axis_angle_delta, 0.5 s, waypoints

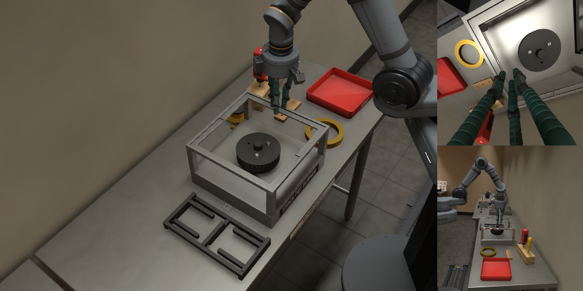R 468 -203 210, 1 -1 -100, 34 94 -1, 22. Base. Camera 609 791 1087, 3 -69 -72, -100 3 -7

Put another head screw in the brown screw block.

position: 3.3 6.7 -5.0; rotation: 0.32 -0.01 -0.95 2.0
base: 0.0 0.0 0.0
